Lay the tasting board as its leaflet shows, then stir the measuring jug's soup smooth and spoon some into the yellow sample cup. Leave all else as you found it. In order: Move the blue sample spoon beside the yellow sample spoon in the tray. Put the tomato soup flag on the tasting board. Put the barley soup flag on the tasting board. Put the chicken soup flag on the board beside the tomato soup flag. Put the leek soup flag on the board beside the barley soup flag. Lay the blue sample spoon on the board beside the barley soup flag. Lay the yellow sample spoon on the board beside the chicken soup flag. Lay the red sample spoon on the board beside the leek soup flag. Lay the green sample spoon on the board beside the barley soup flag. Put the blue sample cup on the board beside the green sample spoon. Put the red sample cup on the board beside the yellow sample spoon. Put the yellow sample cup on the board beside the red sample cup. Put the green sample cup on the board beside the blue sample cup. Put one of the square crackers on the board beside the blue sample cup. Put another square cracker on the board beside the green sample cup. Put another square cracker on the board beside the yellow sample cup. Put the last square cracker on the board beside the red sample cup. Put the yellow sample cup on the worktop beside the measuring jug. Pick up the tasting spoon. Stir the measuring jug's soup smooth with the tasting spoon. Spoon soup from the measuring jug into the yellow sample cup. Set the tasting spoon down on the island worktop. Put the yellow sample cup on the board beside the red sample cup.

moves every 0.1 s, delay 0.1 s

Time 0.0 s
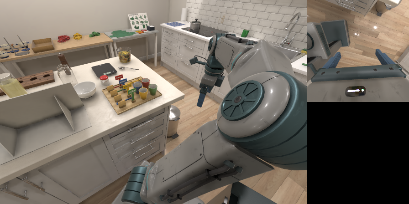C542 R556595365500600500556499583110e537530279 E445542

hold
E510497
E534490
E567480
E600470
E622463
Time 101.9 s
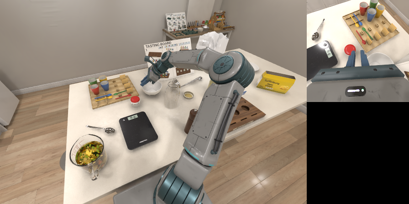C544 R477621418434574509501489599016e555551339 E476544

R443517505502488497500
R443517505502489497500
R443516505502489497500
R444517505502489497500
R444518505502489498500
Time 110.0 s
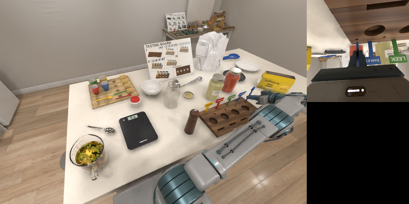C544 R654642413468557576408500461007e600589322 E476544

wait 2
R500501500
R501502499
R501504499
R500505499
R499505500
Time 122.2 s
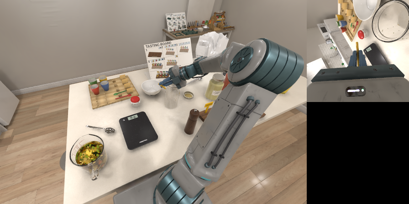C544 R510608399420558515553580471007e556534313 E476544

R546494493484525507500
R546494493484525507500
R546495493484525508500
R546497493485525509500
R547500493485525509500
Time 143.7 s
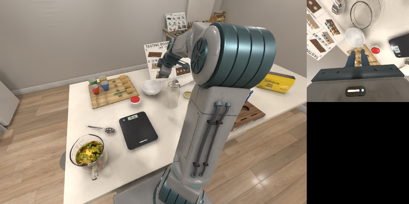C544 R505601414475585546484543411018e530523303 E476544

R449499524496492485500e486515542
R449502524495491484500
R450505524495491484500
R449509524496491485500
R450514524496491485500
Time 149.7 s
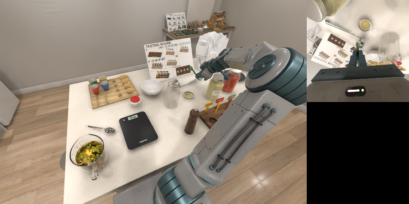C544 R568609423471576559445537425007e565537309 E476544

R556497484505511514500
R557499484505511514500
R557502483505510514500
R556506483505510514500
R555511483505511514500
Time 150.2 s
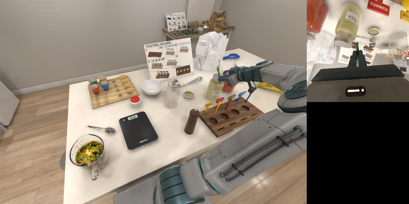C544 R599608415466561571423525442007e582545297 E476544

R553517483505512514500
R549525483505511514500e531533482
R544532484505511513500e531537483
R536539487504510512500e527538486
R527543490503508510500e523538490
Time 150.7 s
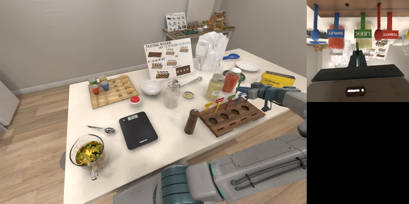C544 R626621406468546583408507461007e599562289 E476544

R519543493502505506500
R512539495501503503500
R505530498
R501520499
R500509500500500500500
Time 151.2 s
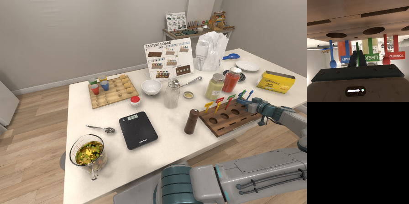C544 R634641403470541586406500467007e608578286 E476544

R500502500
hold
R500500500
hold
R500501500
R501501501
R501503501
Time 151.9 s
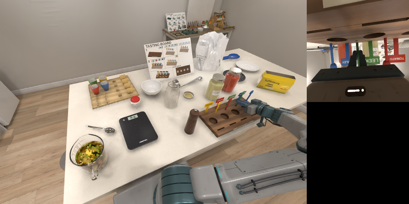C544 R634643404470541586406500467007e609580286 E476544

R500505500
R500506499
R500505500
R500505500
R500505500
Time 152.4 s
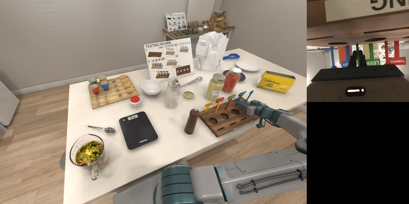C544 R634645404470541586406500467007e609582287 E476544

R500505500
R500505500
R499505500
R499505500
hold
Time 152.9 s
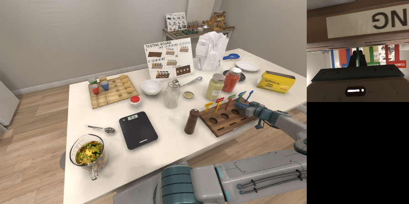C544 R634648404470541586406500467007e610584287 E476544

R500501500
hold
hold
R500501500500500500511
hold
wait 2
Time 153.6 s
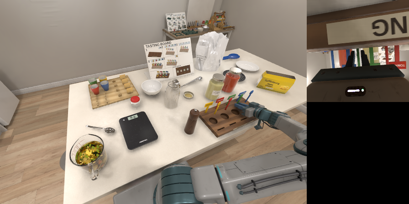C544 R634649404470540586406500467018e610584287 E476544

R501498497
R503496492
R504492484
R505488477
R501482472e495484475
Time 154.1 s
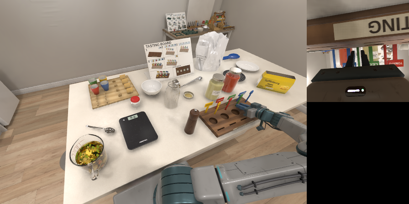C544 R635647400470540586406500467018e610583284 E476544

R493477469500499500500e492478472
R481472471499497500540e486470475
R468470477498495500540e482466480
R456471486497493500540e479465487
R448473495496491500512e478465496
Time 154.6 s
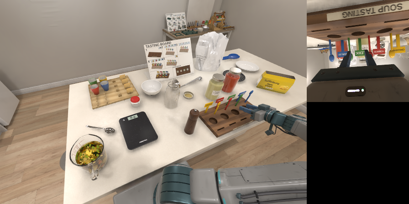C544 R628634385467542585407500464056e604569271 E476544

R444476502496491501500
R443478506496491501500
R442480509496491500500
R442481512496491499500
R442482513497491499500e481479512
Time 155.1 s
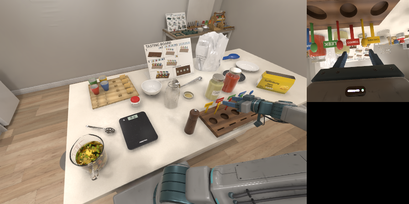C544 R598622386455548575413496450068e591551272 E476544

R442484514497492500500e482482513
R444485515496492499500e480482516
R443486516496492499500
R443486517497492499500
R443487517498493499500
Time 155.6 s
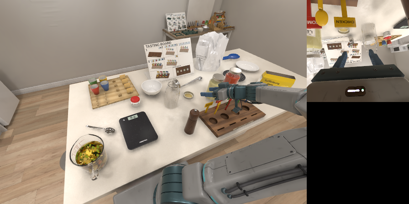C544 R567613393445554564422494438068e580540280 E476544

R443488517497493498500
R443488518497493498500
R444488519498493498500
R445490519498493498500e484495524
R444491519498493498500
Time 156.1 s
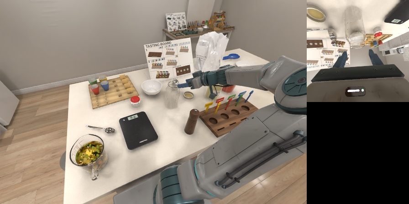C544 R536607402439559553431493428068e568533292 E476544

R444491520498494498500
R444492520498494498500
R444492520498494498500
R444493520499494498500
R444494520499494498500
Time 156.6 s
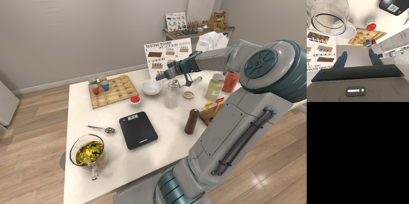C544 R505602413435563543440492420068e557532307 E476544

R444496520499495497500
R444497521500495497500e478509533
R444498521500495498500
R445499522500495498500
R444501522500495498500
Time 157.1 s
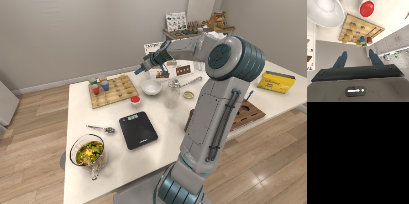C544 R474600424434567535449494414068e545536325 E476544

R444503521500495498500
R446505522500495498500
R446507522501495498500
R445511522501496498500
R446515522501496498500
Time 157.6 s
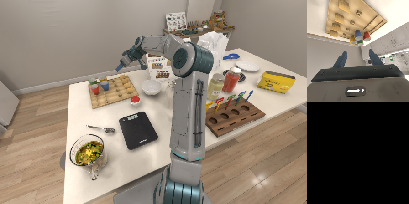C544 R444602435434569528457495410068e525546343 E476544

R449520521502496498500
R452526521502496499500
R456533519502496500500
R462540516502497500500
R471544513
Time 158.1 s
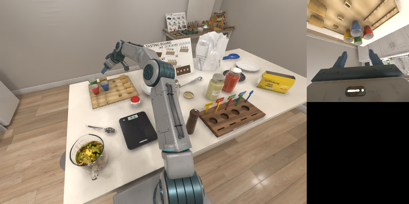C544 R416614446433571524465498406068e502567358 E476544

R480544510501499500500
R488539507e491530510
R494530504501500500500
R499518502
R500507500
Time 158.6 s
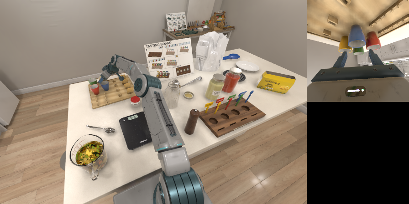C544 R406635450433571523467500406068e493585363 E476544

hold
R501500500
hold
R500502500
R500507500
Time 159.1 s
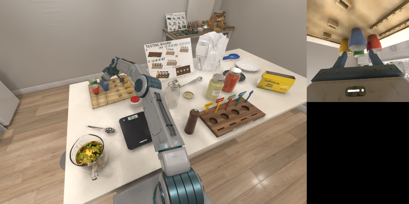C544 R406637450433571524467500406068e493585364 E476544

R500512500
R500516500
R499516500
R499513500
R500508500
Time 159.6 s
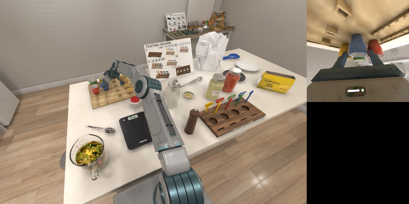C544 R405644450433571524467500406068e493588365 E476544

R501504500
R500501500499500500460
R500500500499500500460
R500500500500500500460
R500500500500500500490
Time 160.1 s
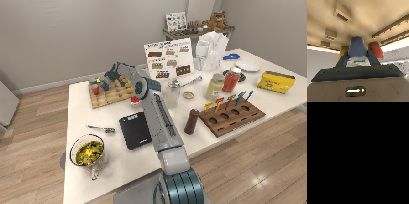C544 R405646451433571523467499406058e493589365 E476544

R500496500500500500490
R500490500500500500490
R503482499
R509475499
R519470499500501500500
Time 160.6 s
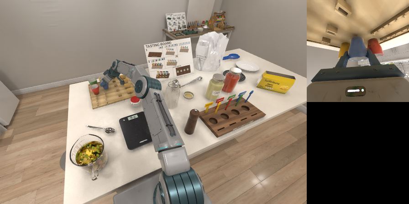C544 R406641450433571523467499406058e493587364 E476544

R531469498500502500500
R543474496500503499500
R552480495499504499500
R556485494499504499500e544468488
R558488494499505499500e544472486
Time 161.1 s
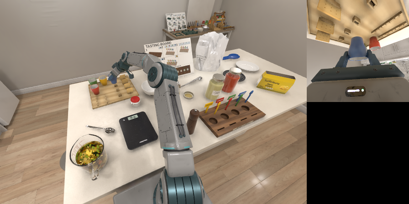C544 R427627449435571527461500408058e508569360 E476544

R559489493499505499500
R558489492499505499500
R557490491500505499500
R558491491500505499500
R558491491499505500500
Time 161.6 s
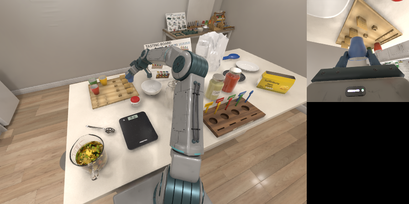C544 R459622445440573533452500412058e530555351 E476544

R558490491499505500500e532486479
R558491490499505499500e530488478
R558491490499505499500e527488477
R557491489499505500500
R557491489499505500500
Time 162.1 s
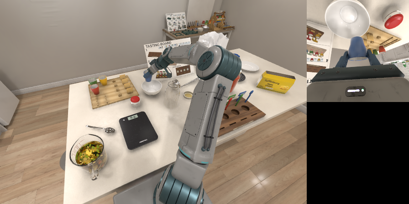C544 R491617440444574538444500417058e546547339 E476544

R558490489500505500500
R558491489500505500500
R557491488499505500500
R557491487499505500500e519496479
R557491488500505500500e520497479
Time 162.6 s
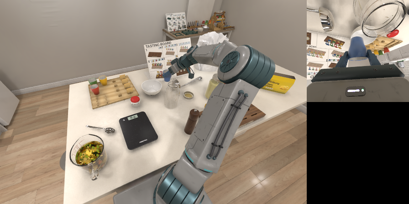C544 R522612434448574542436499423058e557542326 E476544

R558491487500506500500e517498481
R557492487500506500500e515499482
R557492487500505500500e515501484
R557492486500505500500e515501485
R557492486500505500500
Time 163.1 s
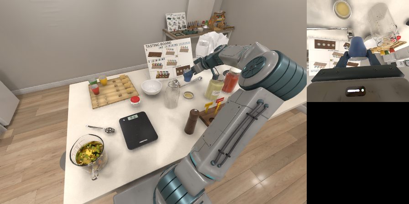C544 R554607427452574548429499430058e567541316 E476544

R557492485500505500500
R557492485500506500500
R557492485500506500500
R556492485500505501500
R556493485501505501500e519512492
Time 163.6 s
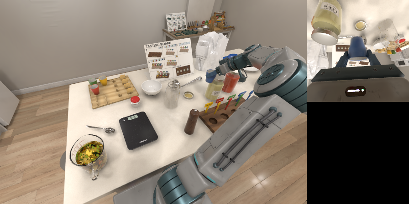C544 R585603419457574552422499438058e574543310 E476544

R557494484501505500500e520514492
R557494483501506500500e519515494
R556495483500506500500
R555497482501505500500
R556501482501505500500
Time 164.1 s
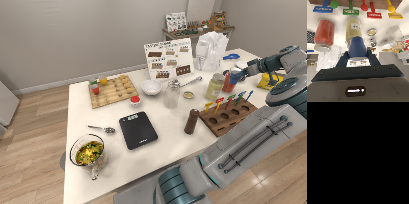C544 R616600411462573557416499446058e584551307 E476544

R554507482501506500500
R549515484501506500500
R541526486501506500500
R532538489501505500500
R521547492501505500500e515517491
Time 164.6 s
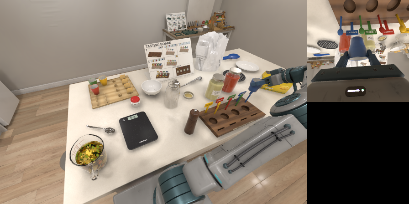C544 R642608402468571562411499455058e595563307 E476544

R511552496501504500500e513515490
R504550498500503500500e510513493
R501544500
R500535500
R500525499
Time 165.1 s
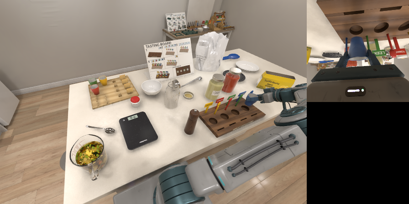C544 R647635401471571564409499460058e601572304 E476544

R500514499
hold
hold
hold
hold
hold
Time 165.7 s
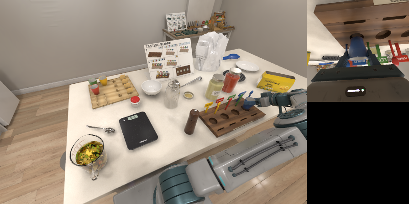C544 R647640401471571564409499460058e603575304 E476544

R499501500500500499500
R499503500
R499504500
R500505500
R500504500
R500504500
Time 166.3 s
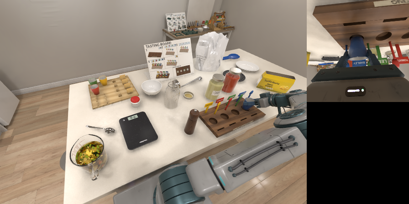C544 R647642401472571564409500460058e603575304 E476544

R500504500
R500505500
R500504500
R499504499
R500504499
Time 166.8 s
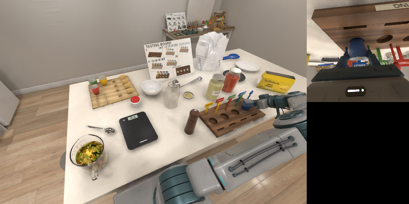C544 R647644401472571564409500460058e603576304 E476544

R500505500
R500505500
R499504500
R500502500
hold
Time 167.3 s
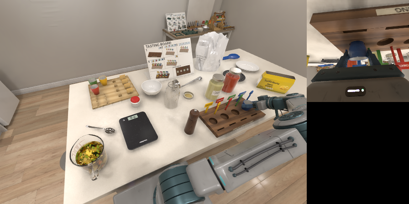C544 R647646401472571564409500460058e604577304 E476544

hold
R500501500500500499511
hold
hold
hold
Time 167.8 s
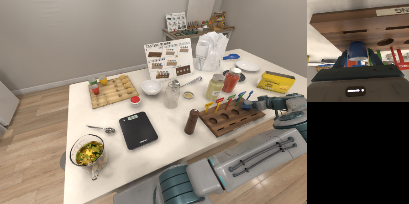C544 R647647401472571564409501460069e604577304 E476544

R500497500
R500491500
R500484500
R499478500
R497472500
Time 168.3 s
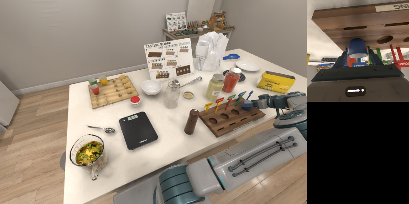C544 R647643401472571564409501460069e603576304 E476544

R495467501
R488463502e490480496
R479461503499499501500e486475495
R469462504498499501500e481470496
R459466507498498500500e477467497
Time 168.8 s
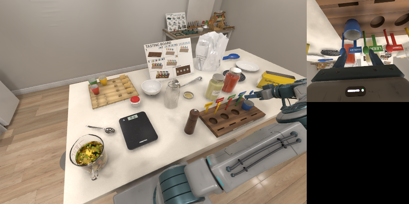C544 R642625401472572564409500459069e598565302 E476544

R452472508497497500500e474467497
R447477508497496500500e473469498
R445483509497496500500e473471499
R444488509497496499500e473474500
R443491509498497499500e473477500
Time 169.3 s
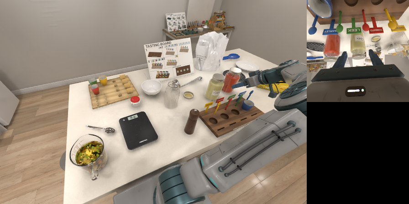C544 R616611405469575559411499455069e584548301 E476544

R442493509498497500500e473480501
R442495509498496500500e474482502
R442497510498496499500e475484503
R442498509498497499500e476486503
R442499509499497499500
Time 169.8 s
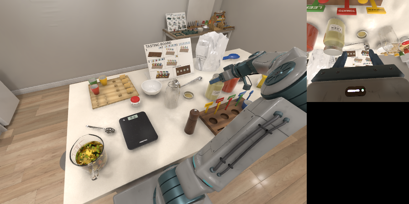C544 R584608410467577554414498449069e569536302 E476544

R442500510499496499500
R443501510499496499500
R443501510499497499500
R442502509500497499500
R442503509500496500500e484496508
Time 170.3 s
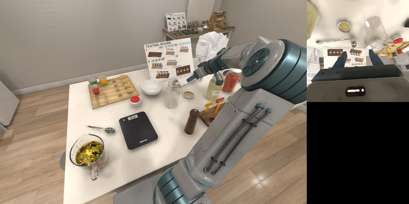C544 R552608415465579550417499444069e556531305 E476544

R442504509500496500500e486498510
R443504510500497499500e485499512
R442505510500497499500
R442505509501496500500
R443506510501496500500
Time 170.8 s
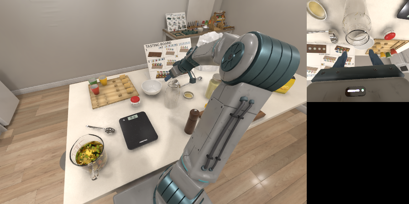C544 R521610420463580547421500439069e547529311 E476544

R443506510501496500500
R442506510501496500500
R442506509502496500500
R443507509502496501500
R443508510501496501500e481509522
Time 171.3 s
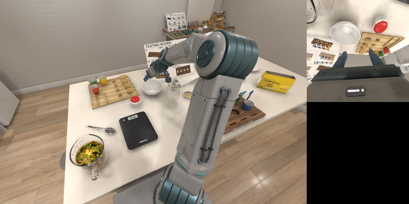C544 R486614425459579546427501432069e534532323 E476544

R443508510501496501500e478510523
R442508510502496501500e475511522
R442508509502496501500e473513522
R442509509502496501500
R443509509502496502500
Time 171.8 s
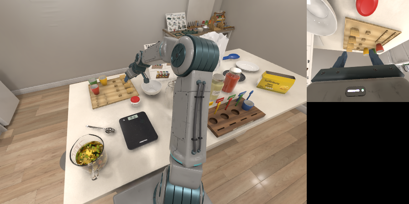C544 R457618429454577544432501427069e524537333 E476544

R442510509502495502500
R443510509502495502500
R443512509502496503500
R443512509502495503500
R443513509502495503500e469531520
